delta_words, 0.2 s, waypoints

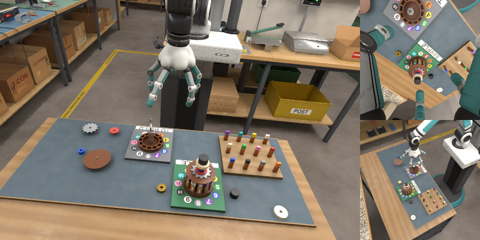R 12 346 599, 0 100 0, 97 0 -26, 124, tips 0 -72 147, 113 -36 129, 40 56 147, -40 56 147, -113 -36 129. Base. Camera 639, 5 60 80, 100 -8 0

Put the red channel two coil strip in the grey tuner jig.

R right 27 down 12 away 1 cw 6 close 17t500507500i500500500m494491500r506491500l500500500 B500500500
